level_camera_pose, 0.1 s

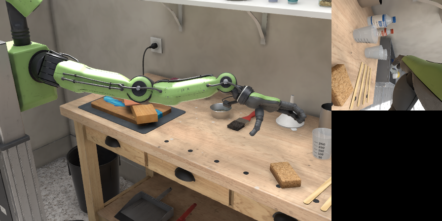R 332 571 1085, 26 64 -72, 96 -12 24, 96, tips 15 -36 106, 21 130 107, 4 130 108, -13 131 105. Camera 739, -2 41 91, 100 4 0
R583643521526564428596488524096t500500500i500500500m500500500r500500500

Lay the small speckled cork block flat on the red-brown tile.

R583648521526564428596488524096i500500501
